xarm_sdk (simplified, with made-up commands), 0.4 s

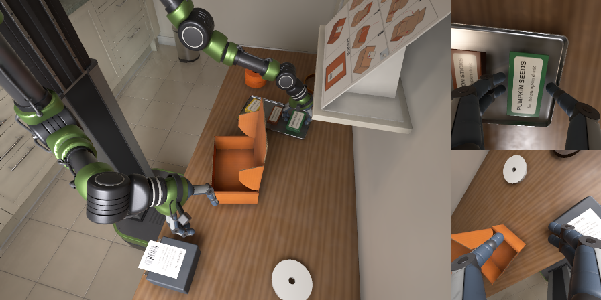R 471 -289 219, 41 10 -90, -52 -79 -32, 73, tips 0 -45 146, 12 44 146, -12 44 146. L 671 294 24, 2 14 -99, 99 -14 0, 66, tips 0 42 146, 12 -41 147, -12 -41 147. Base. Camera 623 -503 812, -20 57 -80, 96 28 -4
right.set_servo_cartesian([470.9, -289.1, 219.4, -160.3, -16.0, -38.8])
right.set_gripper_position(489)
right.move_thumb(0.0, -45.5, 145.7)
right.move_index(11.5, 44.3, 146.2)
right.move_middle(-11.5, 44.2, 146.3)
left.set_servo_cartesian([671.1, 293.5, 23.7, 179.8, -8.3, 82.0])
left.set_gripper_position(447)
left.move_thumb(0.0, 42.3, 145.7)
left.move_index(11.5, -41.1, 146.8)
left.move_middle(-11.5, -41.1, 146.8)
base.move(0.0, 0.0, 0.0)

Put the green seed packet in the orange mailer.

right.set_servo_cartesian([471.3, -289.1, 219.3, -160.3, -16.0, -38.8])
right.set_gripper_position(486)
right.move_thumb(0.0, -45.2, 145.4)
right.move_index(11.5, 43.6, 146.2)
left.set_servo_cartesian([671.2, 293.5, 23.7, 179.9, -8.3, 82.1])
left.set_gripper_position(261)
left.move_thumb(0.0, 26.9, 143.8)
left.move_index(11.5, -28.5, 146.0)
left.move_middle(-11.5, -28.7, 145.9)
